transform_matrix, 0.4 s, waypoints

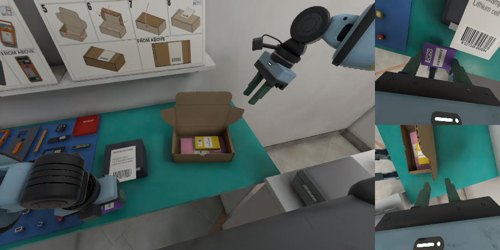R 529 -302 196, 5 38 -92, 99 -12 0, 35. L 351 169 51, 9 1 -100, 10 -99 0, 68. Base. Head -13 49. Camera 192 -17 503, 64 -15 -75, -22 -97 0
right matrix: 0.109 0.993 0.050 0.529 0.916 -0.120 0.383 -0.302 0.387 0.004 -0.922 0.196; gripper: 0.035
left matrix: 0.990 0.103 0.093 0.351 0.103 -0.995 0.007 0.169 0.093 0.003 -0.996 0.051; gripper: 0.068
base: 0.000 0.000 0.000
head: -0.226 0.850

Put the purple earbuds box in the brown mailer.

right matrix: 0.112 0.992 0.053 0.529 0.916 -0.124 0.382 -0.303 0.385 0.006 -0.923 0.196
left matrix: 0.918 -0.396 -0.016 0.333 -0.396 -0.918 -0.029 0.091 -0.004 0.033 -0.999 0.111; gripper: 0.063
